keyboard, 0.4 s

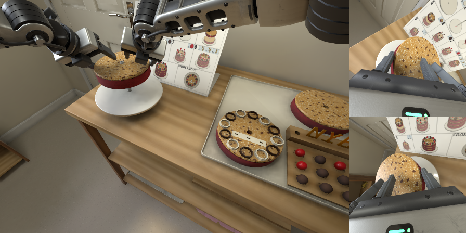R -113 250 479, -32 71 63, 93 35 7, 70. L -235 250 467, 20 71 67, 93 -36 10, 70. Base. Camera 426, 0 74 67, 100 0 0

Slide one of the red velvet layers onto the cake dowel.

R> f48 x2 L> f48 s1 x2
